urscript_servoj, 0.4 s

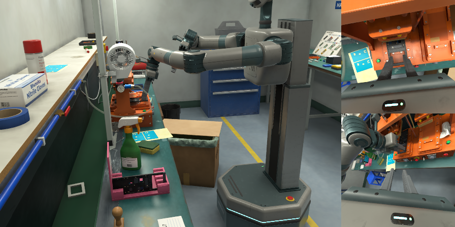R joints 80 59 -68 138 70 -62 94, 547 -134 276, 51 55 -66, 0 -77 -64, 31. L joints 88 8 -88 77 70 -84 68, 738 -34 142, 31 0 -95, -1 -100 0, 35. Torso joints 629. Base. Camera 784 1658 632, -11 -94 -33, -99 13 -3
servoj([1.4001, 1.0249, -1.1899, 2.4077, 1.2222, -1.0736, 1.6457]) # right
rq_move(194) # right
servoj([1.5282, 0.1447, -1.5321, 1.3370, 1.2280, -1.4720, 1.1939]) # left
rq_move(185) # left
set_torso([0.629])
set_base([0.000, 0.000, 0.0000])

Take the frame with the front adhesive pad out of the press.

servoj([1.4033, 1.0242, -1.1886, 2.4070, 1.2259, -1.0757, 1.6459]) # right
servoj([1.5377, 0.2345, -1.4982, 1.6423, 1.2445, -1.5299, 1.3978]) # left
rq_move(172) # left
set_torso([0.628])
set_base([0.000, 0.000, -0.0002])
